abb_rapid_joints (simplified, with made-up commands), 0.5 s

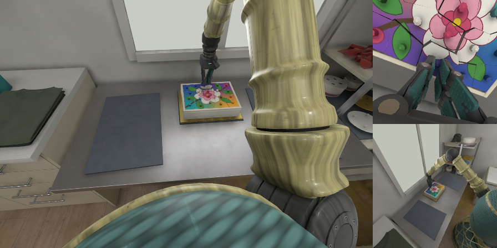R joints 137 16 -21 95 5 -39 -10, 722 -547 896, 0 0 -100, 34 94 0, 11. Torso joints 586. Base. Head -32 50. Camera 116 -41 1430, 55 -34 -77, -52 -85 0
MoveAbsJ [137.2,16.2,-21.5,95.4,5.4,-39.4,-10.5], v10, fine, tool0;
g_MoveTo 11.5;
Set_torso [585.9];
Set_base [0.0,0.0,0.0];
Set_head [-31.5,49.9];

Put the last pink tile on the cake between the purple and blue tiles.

MoveAbsJ [136.3,16.6,-21.2,95.4,5.5,-38.5,-10.6], v30, fine, tool0;
g_MoveTo 8.8;
Set_base [-0.1,0.0,0.0];
